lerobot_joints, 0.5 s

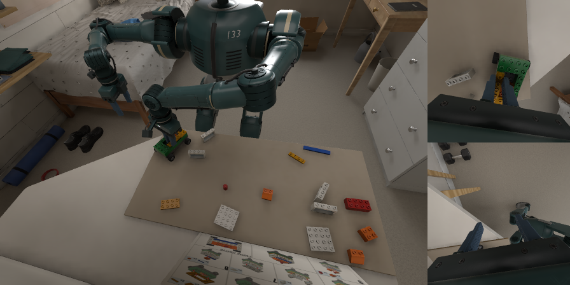R joints 127 94 -123 134 -89 95 122, 292 -360 130, 0 0 -100, -99 -14 0, 70. L joints 96 -5 -103 87 -84 76 73, 375 -115 79, 2 -2 -100, -32 -95 1, 15. Torso joints 308. Base. Camera 744 225 653, -56 -25 -79, -32 95 -7
{"right_j1.pos": 127.4, "right_j2.pos": 94.0, "right_j3.pos": -122.6, "right_j4.pos": 134.0, "right_j5.pos": -88.6, "right_j6.pos": 95.3, "right_j7.pos": 122.5, "right_grip.pos": 64, "left_j1.pos": 96.4, "left_j2.pos": -5.3, "left_j3.pos": -102.9, "left_j4.pos": 87.2, "left_j5.pos": -84.3, "left_j6.pos": 76.1, "left_j7.pos": 72.8, "left_grip.pos": 14, "t1.pos": 307.6, "forward.pos": 0.0, "left.pos": 0.0, "turn_left.pos": 0.0}

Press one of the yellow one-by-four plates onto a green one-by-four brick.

{"right_j1.pos": 127.4, "right_j2.pos": 93.9, "right_j3.pos": -122.7, "right_j4.pos": 133.9, "right_j5.pos": -88.6, "right_j6.pos": 95.2, "right_j7.pos": 122.4, "right_grip.pos": 64, "left_j1.pos": 95.3, "left_j2.pos": -5.8, "left_j3.pos": -104.1, "left_j4.pos": 86.9, "left_j5.pos": -85.5, "left_j6.pos": 75.1, "left_j7.pos": 73.2, "left_grip.pos": 0, "t1.pos": 307.4, "forward.pos": -0.2, "left.pos": 0.1, "turn_left.pos": 0.0}
